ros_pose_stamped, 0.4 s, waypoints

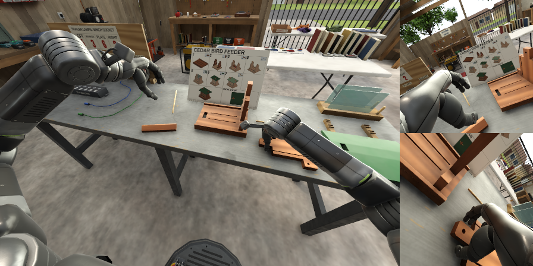R 576 -136 16, 0 -18 -98, 100 -1 0, 55, tips 15 12 124, 23 82 125, 6 82 126, -10 40 66, -21 39 60. L 498 281 262, 36 -25 -90, -93 -9 -34, 54, tips 15 -12 124, 24 -81 125, 6 -81 126, -10 -40 66, -22 -39 59. Base. Head 16 40. Camera 125 24 479, 67 21 -71, 27 -96 -3
right_pose: {position: {x: 0.5761, y: -0.1361, z: 0.0158}, orientation: {x: 0.708, y: 0.700, z: -0.062, w: 0.064}}
right_gripper: {position: 0.0554}
right_thumb: {thumb_x: 0.0151, thumb_y: 0.0115, thumb_z: 0.1239}
right_index: {index_x: 0.0232, index_y: 0.0819, index_z: 0.1249}
right_middle: {middle_x: 0.0061, middle_y: 0.0821, middle_z: 0.1255}
right_ring: {ring_x: -0.0097, ring_y: 0.0402, ring_z: 0.0662}
right_little: {little_x: -0.0214, little_y: 0.0390, little_z: 0.0599}
left_pose: {position: {x: 0.4977, y: 0.2812, z: 0.2617}, orientation: {x: -0.705, y: 0.672, z: -0.223, w: 0.032}}
left_gripper: {position: 0.0535}
left_thumb: {thumb_x: 0.0154, thumb_y: -0.0123, thumb_z: 0.1243}
left_index: {index_x: 0.0241, index_y: -0.0806, index_z: 0.1252}
left_middle: {middle_x: 0.0060, middle_y: -0.0811, middle_z: 0.1256}
left_ring: {ring_x: -0.0097, ring_y: -0.0402, ring_z: 0.0658}
left_little: {little_x: -0.0216, little_y: -0.0391, little_z: 0.0594}
base: {forward: 0.0000, left: 0.0000, turn_left: 0.000}
head: {pan: 0.273, tilt: 0.695}

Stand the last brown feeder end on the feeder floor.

right_pose: {position: {x: 0.5760, y: -0.1355, z: 0.0152}, orientation: {x: 0.708, y: 0.700, z: -0.062, w: 0.064}}
right_gripper: {position: 0.0350}
right_thumb: {thumb_x: 0.0151, thumb_y: 0.0246, thumb_z: 0.1241}
right_index: {index_x: 0.0241, index_y: 0.0697, index_z: 0.1250}
right_middle: {middle_x: 0.0061, middle_y: 0.0699, middle_z: 0.1245}
right_ring: {ring_x: -0.0103, ring_y: 0.0406, ring_z: 0.0658}
right_little: {little_x: -0.0213, little_y: 0.0391, little_z: 0.0600}
left_pose: {position: {x: 0.4978, y: 0.2810, z: 0.2620}, orientation: {x: -0.705, y: 0.672, z: -0.223, w: 0.032}}
left_gripper: {position: 0.0536}
left_index: {index_x: 0.0241, index_y: -0.0807, index_z: 0.1252}
left_middle: {middle_x: 0.0059, middle_y: -0.0818, middle_z: 0.1255}
left_ring: {ring_x: -0.0098, ring_y: -0.0403, ring_z: 0.0655}
left_little: {little_x: -0.0214, little_y: -0.0394, little_z: 0.0592}
base: {forward: 0.0002, left: -0.0001, turn_left: 0.000}
